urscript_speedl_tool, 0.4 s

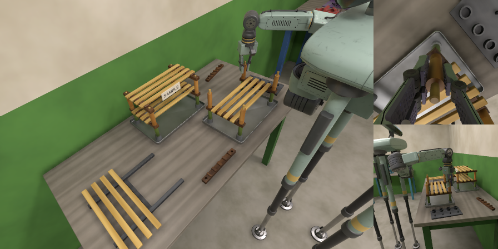R 253 621 974, -1 100 0, 99 1 13, 20. Base. Camera 1552, -7 73 68, 100 10 0

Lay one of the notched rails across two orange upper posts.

speedl(in_tool([-0.001, 0.000, 0.002, 0.00, 0.00, 0.00]), a=5)
rq_move(189)
set_base([0.000, 0.000, 0.000])
